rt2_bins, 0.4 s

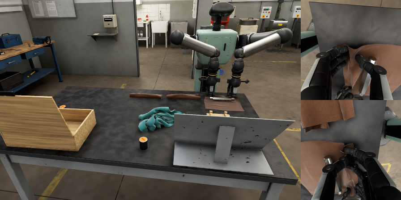R 400 -75 20, 0 1 -100, -99 13 0, 0, tips 0 -6 145, 23 -6 142, 0 10 148, -23 -9 142. L 422 83 18, -1 0 -100, 99 -11 -1, 19, tips 0 20 144, 23 -16 146, 0 -17 146, -23 -18 146. Base. Camera 1741 -427 666, -88 -7 -46, -6 100 -3

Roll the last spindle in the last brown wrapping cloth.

0 128 128 128 128 128 128 255 128 128 128 128 128 128 128 128 128 128 128 128 129 128 129 128 128 128 236 128 126 129 128 132 128 128 132 129 128 132 129 128 128 128
